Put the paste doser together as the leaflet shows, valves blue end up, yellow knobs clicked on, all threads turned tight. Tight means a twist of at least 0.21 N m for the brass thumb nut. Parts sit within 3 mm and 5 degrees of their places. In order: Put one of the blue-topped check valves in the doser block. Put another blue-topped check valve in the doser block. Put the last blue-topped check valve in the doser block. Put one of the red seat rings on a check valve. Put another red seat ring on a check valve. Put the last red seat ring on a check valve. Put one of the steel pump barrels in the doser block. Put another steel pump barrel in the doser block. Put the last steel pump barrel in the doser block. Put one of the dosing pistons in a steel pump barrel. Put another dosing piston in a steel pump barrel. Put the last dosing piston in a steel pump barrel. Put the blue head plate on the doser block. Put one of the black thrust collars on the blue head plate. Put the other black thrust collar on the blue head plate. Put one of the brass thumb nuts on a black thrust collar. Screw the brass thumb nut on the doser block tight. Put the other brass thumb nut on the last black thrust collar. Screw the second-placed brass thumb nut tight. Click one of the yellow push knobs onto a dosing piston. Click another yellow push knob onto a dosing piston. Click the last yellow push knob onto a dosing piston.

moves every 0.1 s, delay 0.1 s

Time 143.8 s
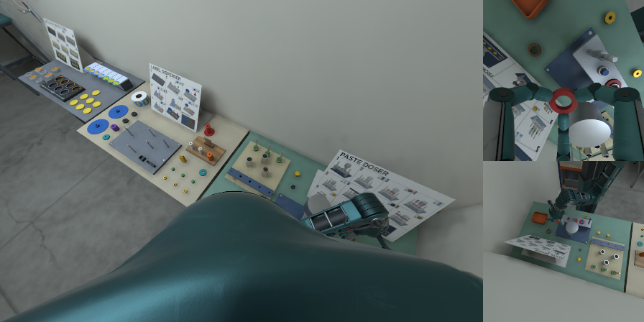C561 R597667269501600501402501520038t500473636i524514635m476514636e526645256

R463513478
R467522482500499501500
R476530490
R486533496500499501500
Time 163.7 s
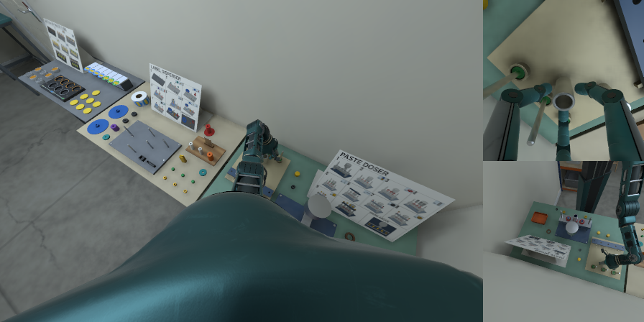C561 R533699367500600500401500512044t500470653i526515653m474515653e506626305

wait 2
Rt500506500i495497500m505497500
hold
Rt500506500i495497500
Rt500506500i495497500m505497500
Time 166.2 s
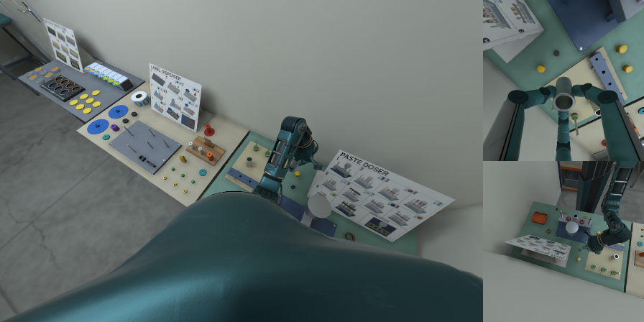C561 R560663337500600500401500513028t500478652i520512652m481511652e518638286

R522480457499498500500
R521482455499498500500
R520485454499498499500
R518487453
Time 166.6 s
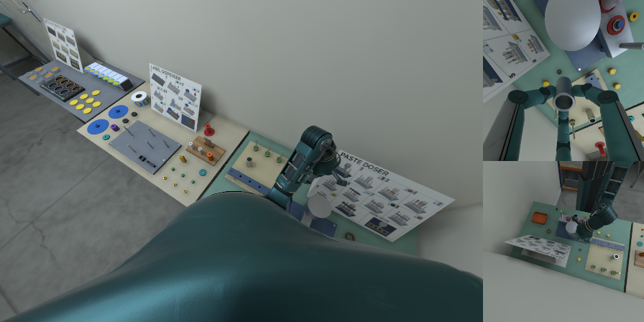C561 R571653315500600500400500509028t500478652i520512652m481511652e523640279

R516489452500499500500
R514492451
R512495450
R509501449499501500500
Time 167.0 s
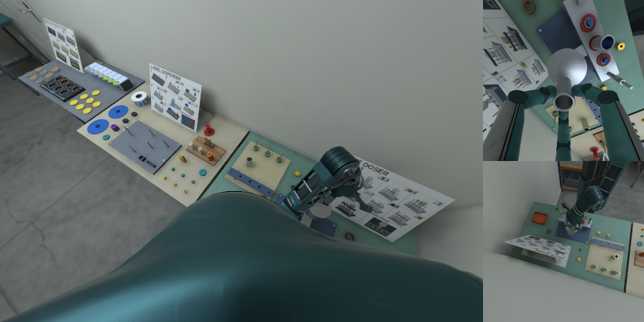C561 R578649297500600500400500507028t500478652i520512652m481511652e527641269

R506507449499502500500
R501514451500503500500
R496522455500504500500
R492529463499504500500
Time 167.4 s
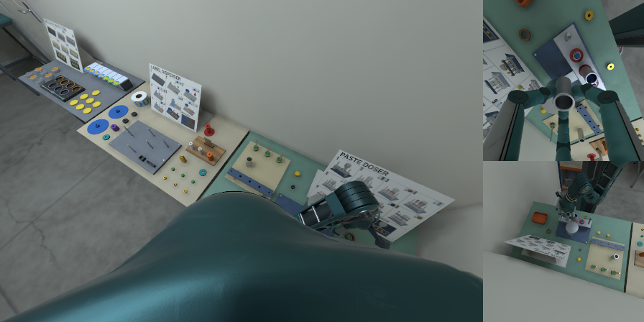C561 R581652272500600500401500510028t500478652i520512652m481511652e524645257

R490533474499503499500
R492531485
R495524493500499500500
R498514498
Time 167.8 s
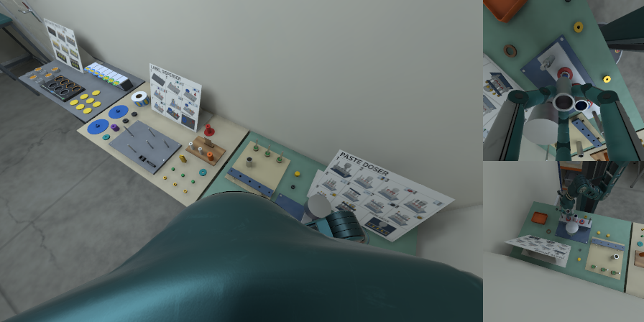C561 R577666259500600500401500514028t500478652i520512652m481511652e510649250

R499506500
R500501500
hold
hold
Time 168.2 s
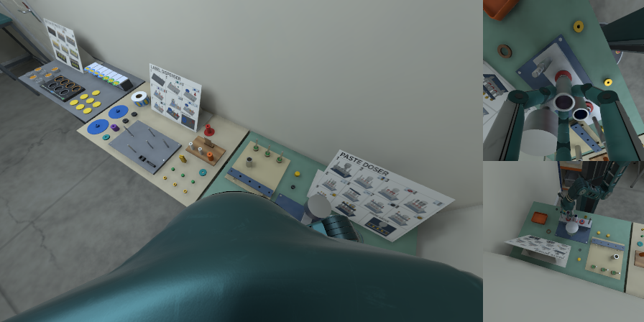C561 R577670259500600500401500513028t500478652i520512652m481511652e506650249

hold
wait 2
R500503500
R500507501
R500509501
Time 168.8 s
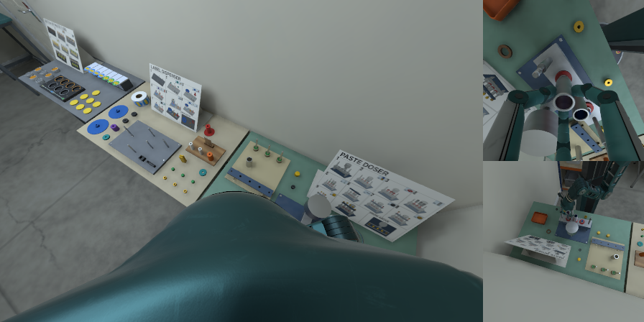C561 R577670259500600500401500513028t500478652i520512652m481511652e506650249

R499509500
R499508500500500499500
R500507500
R500504500
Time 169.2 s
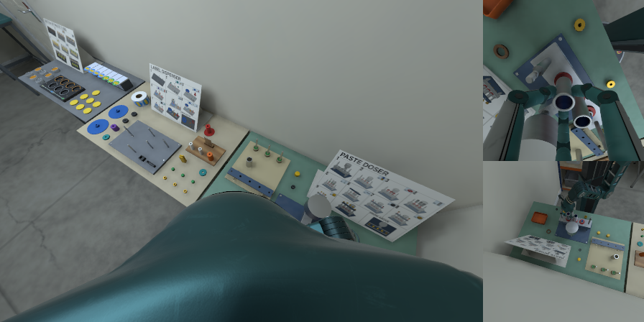C561 R577674259500600500401500513028t500478652i520512652m481511652e503650248

hold
hold
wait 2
R500500500500501500500t500510496i487492494m512494494
R500500500500502500500t500501500i499500500m501500500
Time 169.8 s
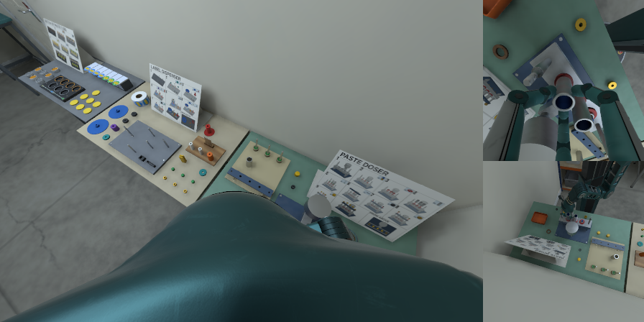C561 R577676259501600500401501513028t500478652i520512652m481511652e502650248

R500500500500503500500t500499500i501500500m499500500
R500499500500503500500t500499500i501501500m499501500
R500494500t500498499i501501499m499501499
R500486501t500498499i502501499m498501499
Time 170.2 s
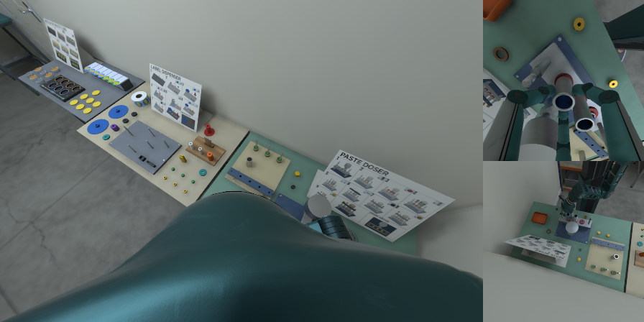C561 R577676259501600500401501517033t500476653i522513653m479512652e503650248

R498476503t500494500i505503500m495503500
R496469508500499500500t500495500i504502500m496502501
R491473522500496501500i502501500
R486480538500494501500t500499500
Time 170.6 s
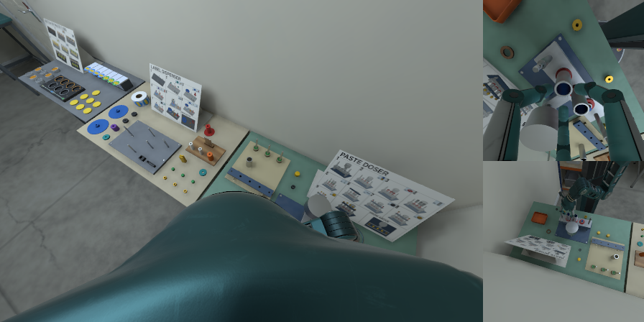C561 R576666261501600500401501517042t500471652i526515652m475514652e508649250

R482488546499495500500
R481495548500496500500m499500500
R480500549501496501500
R480503548500497501500
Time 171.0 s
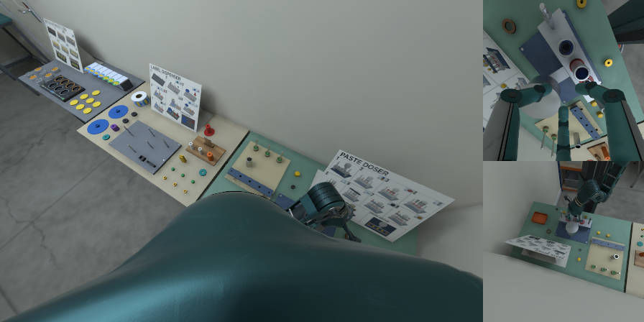C561 R569660279501600499400501509044t500470652i526515652m474515652e511648255

R480506547
R479507547501499501500
R478509547
R477510546501499500500
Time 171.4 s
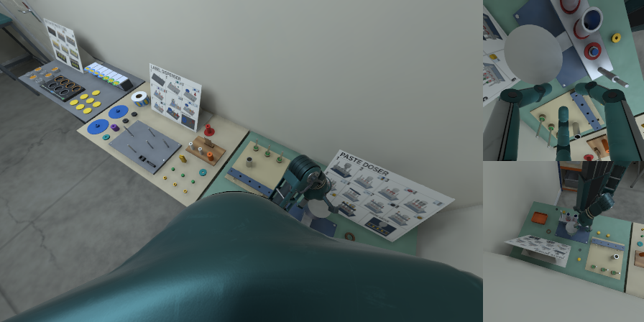C561 R560662301501600499400501506044t500470652i526515652m474515653e510647263

R476511544
R475512544
R474513543
R473515542
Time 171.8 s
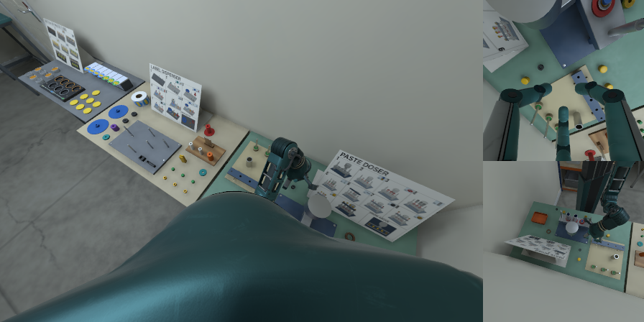C561 R551666318501600499400501505044t500470652i526515652m474515653e509645272

R472516541
R470516540
R469517537
R468519536
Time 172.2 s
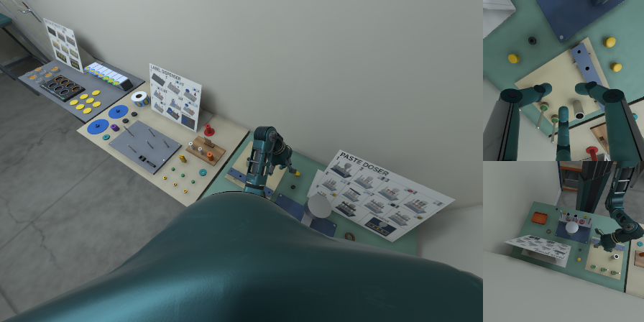C561 R537674339501600499400501505044t500470652i526515652m474515653e505642281

R466520534
R465520531
R467519527
R469517521500499501500
